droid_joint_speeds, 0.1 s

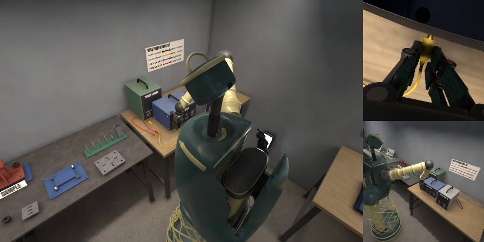R joints 129 47 13 123 -104 -34 74, 605 -367 73, 17 -1 -99, -8 -100 0, 18. Torso joints 781. Base. Camera -215 487 1124, 51 -57 -64, -74 -68 1

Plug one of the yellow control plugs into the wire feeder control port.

[-0.01, -0.03, 0.01, -0.05, 0.06, 0.02, -0.05, 1.00, 0.000, 0.000, 0.000, 0.00]
